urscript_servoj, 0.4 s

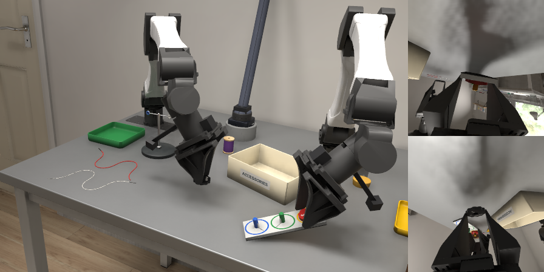R joints 41 42 65 54 62 -49, 404 69 854, -9 55 -83, -99 -11 4, 38. L joints -15 15 109 44 47 -72, 428 311 846, 33 -62 -71, 88 47 -1, 54. Camera 1087 417 1257, -83 -42 -37, -47 88 4
servoj([0.7174, 0.7307, 1.1274, 0.9387, 1.0757, -0.8600]) # right
rq_move(126) # right
servoj([-0.2683, 0.2630, 1.9097, 0.7625, 0.8142, -1.2598]) # left
rq_move(72) # left

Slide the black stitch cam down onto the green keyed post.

servoj([0.6982, 0.6608, 1.0914, 0.9289, 1.1343, -0.5811]) # right
rq_move(160) # right
servoj([-0.2989, 0.2479, 1.9141, 0.7535, 0.7253, -1.2678]) # left
rq_move(107) # left
